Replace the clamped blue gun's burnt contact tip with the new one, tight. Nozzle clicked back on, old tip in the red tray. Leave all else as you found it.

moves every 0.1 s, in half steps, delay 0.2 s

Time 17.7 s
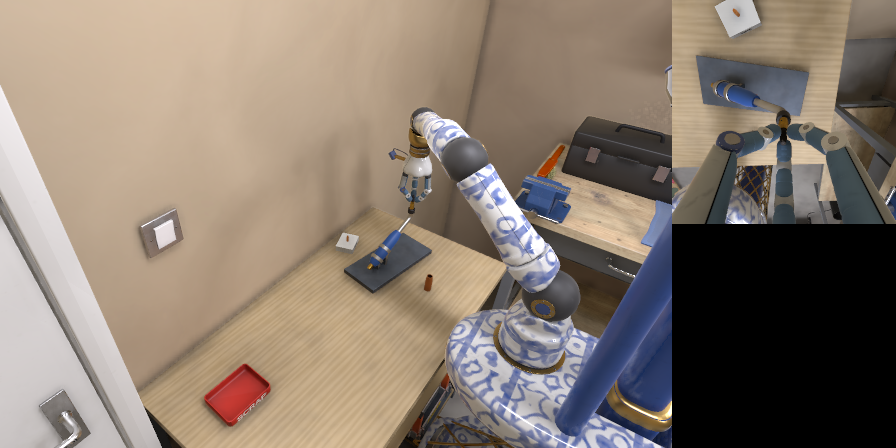C537 R563688539500600500593500536008t500488646i510506647m490506647e572613459

Rt500504498i495497497m505497497
Rt500510495i488493492m512493492
Rt500515492i483490488m517490488
hold
Ri484491488
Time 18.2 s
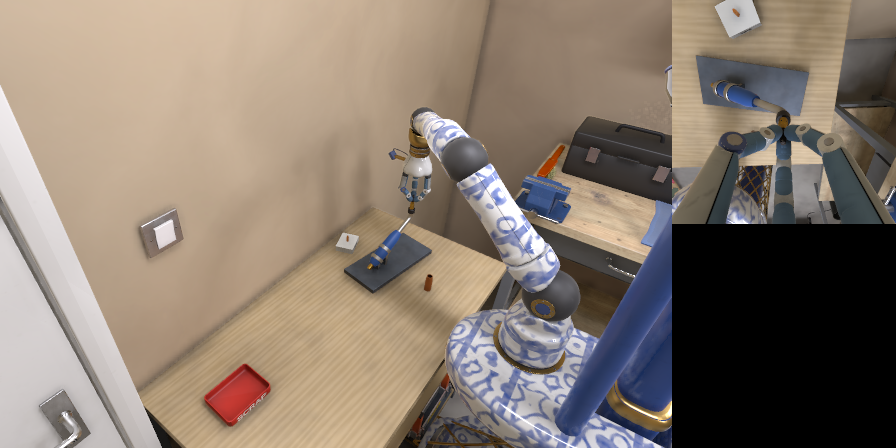C537 R563688539500600500593500536003t500490646i508504646m492504646e572613459

Ri483490488m517490488
hold
Rt500514492i483490488m518490488
hold
Rt500515492i482489487m518489487
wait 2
R501498498499490502500
R501498498499480502500
R501498498500474500500
R501498498500470500500
R501498498500468500500
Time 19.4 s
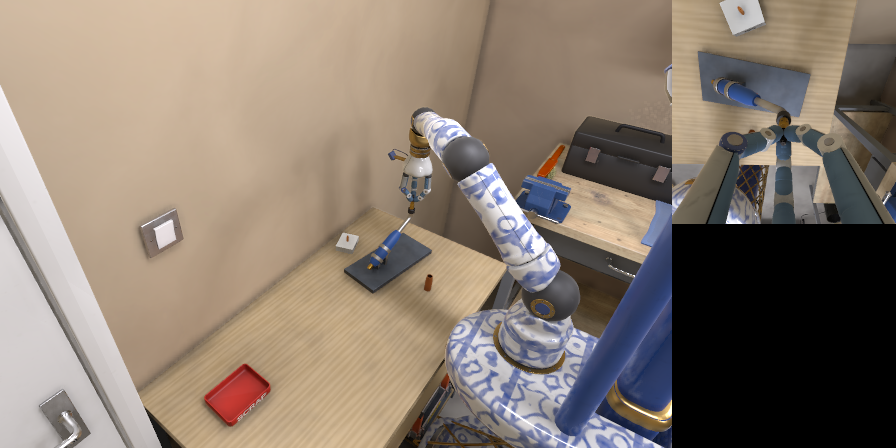C537 R563688539499600500591501543003t500490646i507504646m492504646e572613459

R501498498500470500500
R501498498500480500500
Ri484487487m519490487
hold
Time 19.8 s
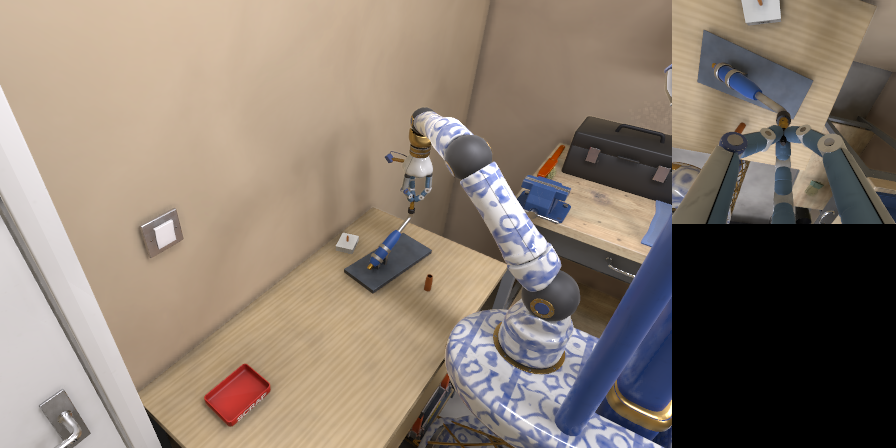C537 R563688539500600500579500561003t500490646i507505646m492504646e574612459

hold
R501498498500486500500t500513492i486487488m518492488
R501498498500472500500t500513493i487487489m517492489
R501498498500466500500t500512493i488487490m517493490
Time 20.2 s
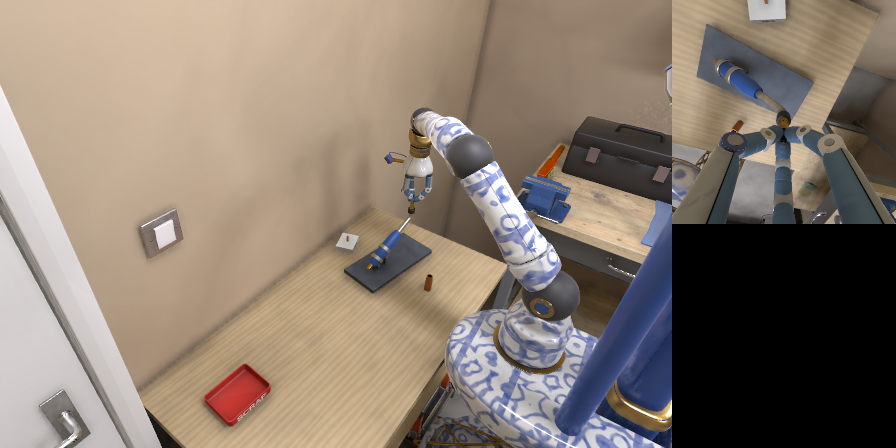C537 R563688539500600500577500564003t500490646i507505646m491504646e574612459

R501498498498464499500
R501498498498464499500t500511494i489487491m517495491
R501498498500464500500
R501496498500466500500
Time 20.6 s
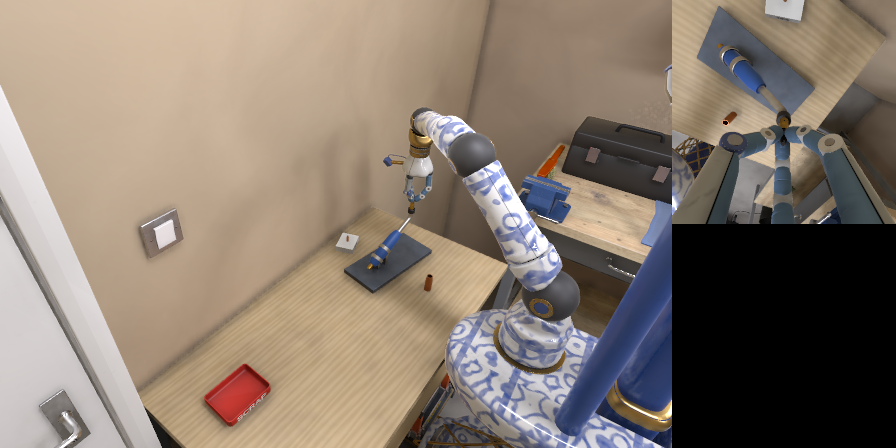C537 R563688539500600500560500580003t500490646i507506646m491503646e575611460

R501498498500466500500e503498499
R501498498500464500500i491486491m517496490
R501498498500464500500t499511494
R501498498500466500500t499510494i491485491m517497490
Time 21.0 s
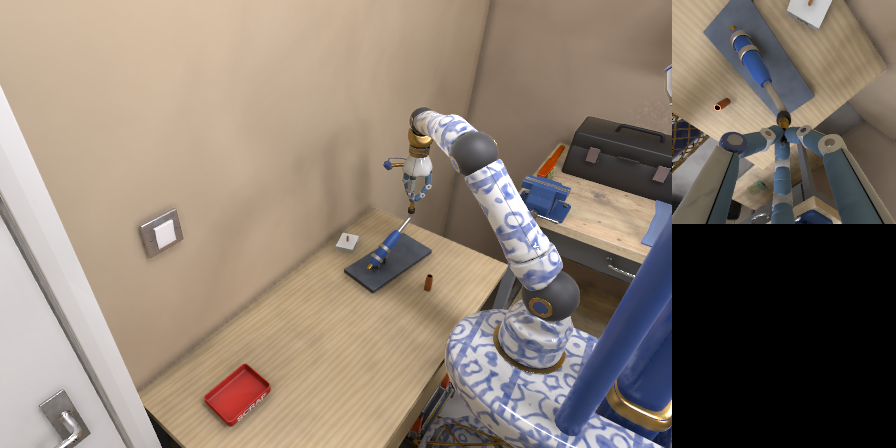C537 R563688539500600500538500593003t500490646i506506646m491503646e576611460

R501498498500466500500t499511494
R501498498499464502500t499511494i488488491m514494491
R500498500499468502500
R498498499500480500500i485491491m511491493
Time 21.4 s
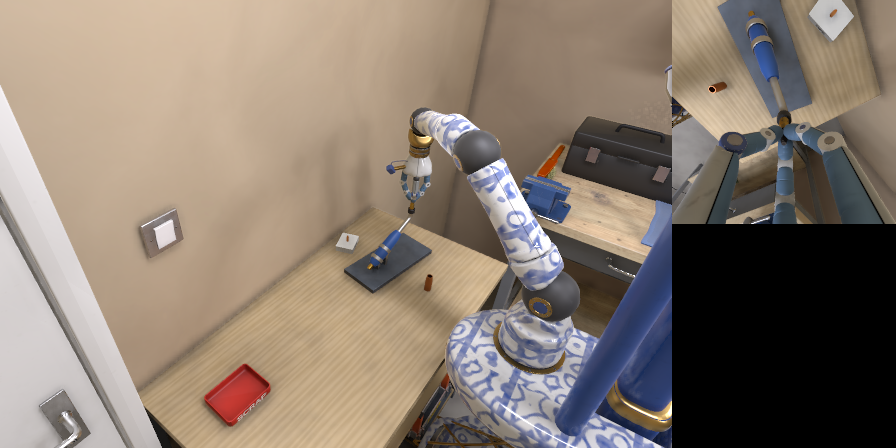C537 R564688539501600500512500599004t500490646i510502646m494506645e578610460

Rt499509495i487493492m509492494
Rt500507497i490494494m507493496
Rt500508496i488493493m509492494
R501498498500498500500t500510495i486492491m511491492
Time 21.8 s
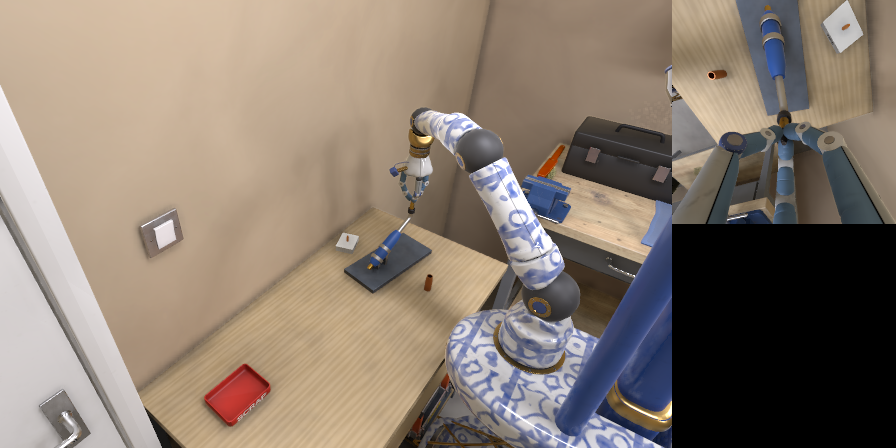C537 R563688539500600500496500600004t500490646i510503646m493506646e579609461

R501498498500484500500m512490492
R500498500500466500500m511490492
R500498500500442500500i486492491
R501498498500422500500
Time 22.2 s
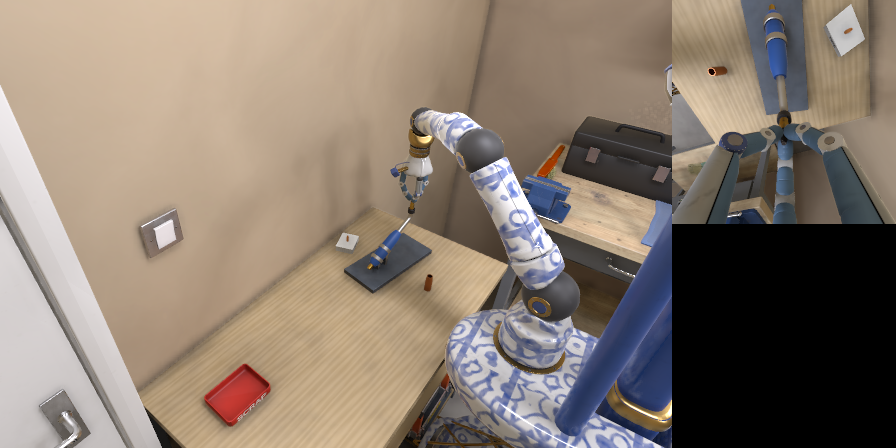C537 R563688539500600500488500599004t500490646i509503646m493506646e579609461

R501498498498406499500
R501498498498398499500
R501498498499396502500i487493492e515494505
R501498498499396502500
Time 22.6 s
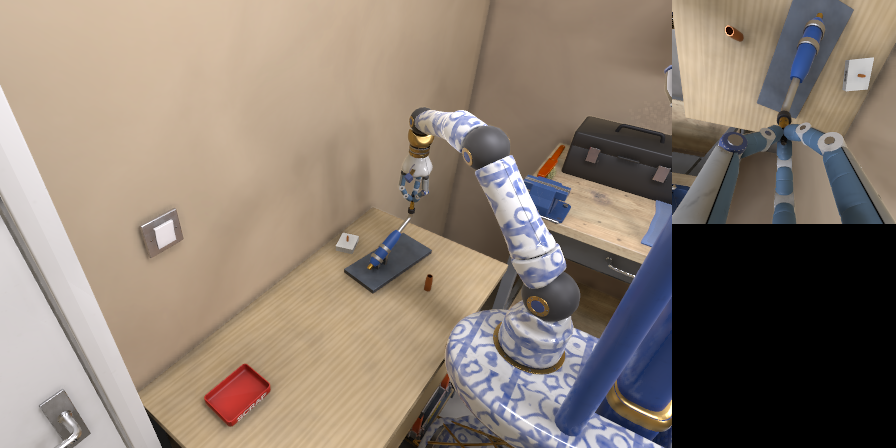C537 R563688539501600500433501574003t500490646i509504646m493505646e583608462

R501498498500394500500
R501498498500394500500
R501498498500396500500
R500498500500394500500
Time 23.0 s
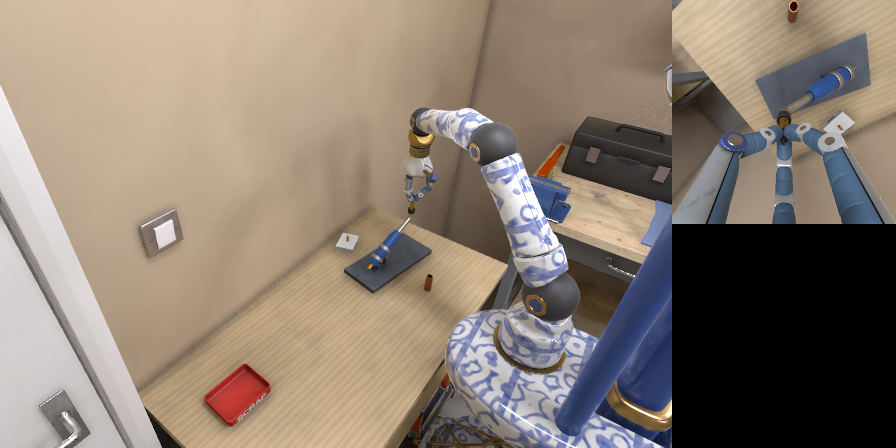C537 R563688539500600500400500506003t500490646i509504646m492505646e586607463

R500498500500394500500
R500498500500394500500
R500498500500396500500
R500498500500394500500
